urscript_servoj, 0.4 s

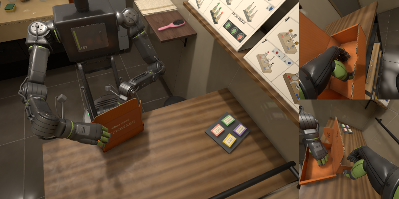R joints 71 16 -34 58 80 -93 -35, 587 -84 1035, -15 14 -98, 36 93 8, 37, tips 15 21 125, 21 73 125, 4 73 125, -12 74 122, -28 76 109. L joints 37 21 -50 105 37 -74 10, 455 7 837, -1 0 -100, -69 72 0, 53, tips 15 -15 124, 20 -84 125, 4 -81 125, -13 -83 122, -27 -85 110. Torso joints 418. Base. Camera 963 -26 1734, -55 23 -81, 35 93 3
servoj([1.2470, 0.2762, -0.5986, 1.0065, 1.3900, -1.6156, -0.6117]) # right
rq_move(156) # right
set_thumb([0.015, 0.021, 0.125]) # right
set_index([0.021, 0.073, 0.125]) # right
set_middle([0.004, 0.073, 0.125]) # right
set_ring([-0.012, 0.074, 0.122]) # right
set_little([-0.028, 0.076, 0.109]) # right
servoj([0.6372, 0.3656, -0.8663, 1.8336, 0.6472, -1.2990, 0.1756]) # left
rq_move(115) # left
set_thumb([0.015, -0.015, 0.124]) # left
set_index([0.020, -0.084, 0.125]) # left
set_middle([0.004, -0.081, 0.125]) # left
set_ring([-0.013, -0.083, 0.122]) # left
set_little([-0.027, -0.085, 0.110]) # left
set_torso([0.418])
set_base([0.000, 0.000, 0.0000])

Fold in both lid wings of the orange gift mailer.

servoj([1.1953, 0.2818, -0.6010, 1.0045, 1.3728, -1.5732, -0.6425]) # right
rq_move(180) # right
set_thumb([0.015, 0.025, 0.125]) # right
set_index([0.021, 0.069, 0.125]) # right
set_middle([0.004, 0.068, 0.125]) # right
set_ring([-0.012, 0.068, 0.122]) # right
set_little([-0.028, 0.070, 0.109]) # right
servoj([0.6294, 0.3633, -0.8833, 1.8022, 0.6462, -1.3114, 0.1697]) # left
rq_move(110) # left
set_thumb([0.015, -0.012, 0.125]) # left
set_index([0.021, -0.083, 0.125]) # left
set_middle([0.004, -0.082, 0.125]) # left
set_little([-0.027, -0.084, 0.110]) # left
set_base([0.000, 0.000, 0.0001])
